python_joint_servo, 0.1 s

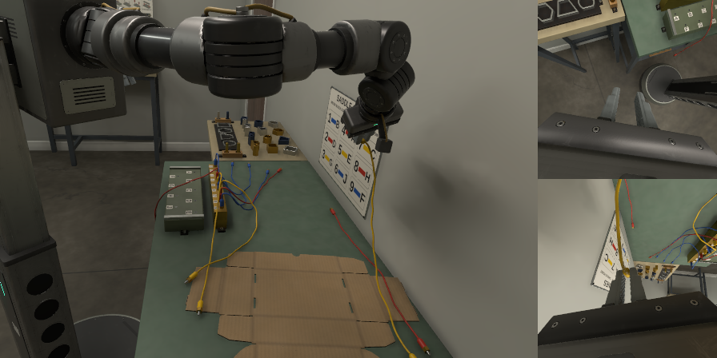R joints 69 101 -65 86 -57 32 30, 423 -667 1245, 61 35 -71, -72 61 -33, 10. L joints 115 67 -116 125 -59 11 80, 444 323 1184, 14 -38 -91, -94 -34 -1, 27. Torso joints 923. Base. Camera -322 -956 1496, 72 53 -44, 62 -78 9
right.servo_j([1.196, 1.760, -1.132, 1.498, -1.003, 0.558, 0.532])
right.gripper.move(0.010)
left.servo_j([2.013, 1.168, -2.020, 2.182, -1.024, 0.199, 1.395])
left.gripper.move(0.027)
torso.move(0.923)
base.move(0.000, 0.000, 0.000)

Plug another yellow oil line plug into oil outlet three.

right.servo_j([1.170, 1.741, -0.901, 1.479, -1.214, 0.533, 0.400])
right.gripper.move(0.000)
left.servo_j([2.013, 1.168, -2.020, 2.179, -1.024, 0.200, 1.393])
